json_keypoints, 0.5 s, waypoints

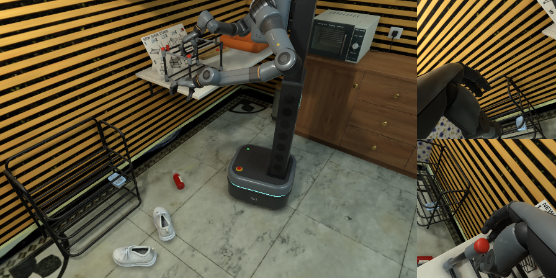R 504 83 1040, 0 1 -100, 97 26 0, 40, tips 16 18 123, 26 75 124, 6 75 124, -15 75 121. L 398 418 955, 40 -1 -92, -92 1 -40, 60, tips 17 -9 124, 27 -85 125, 6 -85 125, -16 -85 121. Base. Camera -220 1557 1642, 31 -74 -60, -93 -37 -2
{"right": {"points": [504.4, 81.6, 1159.9, 475.0, 75.0, 1039.9, 533.2, 90.6, 1040.0], "thumb": [16.3, 18.3, 123.1], "index": [26.1, 75.2, 124.4], "middle": [5.6, 75.1, 124.5], "ring": [-15.1, 74.8, 120.8]}, "left": {"points": [350.1, 419.4, 1064.7, 361.8, 418.0, 938.8, 434.7, 417.6, 970.7], "thumb": [17.0, -8.6, 123.9], "index": [27.0, -84.7, 125.1], "middle": [5.6, -84.8, 124.9], "ring": [-16.0, -85.4, 121.2]}, "base": [0.0, 0.0, 0.000]}

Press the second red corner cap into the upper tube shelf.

{"right": {"points": [504.3, 81.6, 1184.8, 490.6, 78.2, 1061.8, 548.4, 93.6, 1069.8], "thumb": [16.4, 18.3, 123.1], "index": [25.9, 75.3, 124.3], "middle": [5.6, 75.2, 124.5], "ring": [-14.7, 75.0, 120.7]}, "left": {"points": [349.9, 419.0, 1064.8, 361.4, 417.7, 938.9, 434.7, 417.2, 971.0], "thumb": [17.1, -8.4, 123.9], "index": [27.1, -84.9, 125.1], "middle": [5.6, -84.9, 125.0], "ring": [-16.1, -85.5, 121.2]}, "base": [0.1, 0.0, 0.001]}
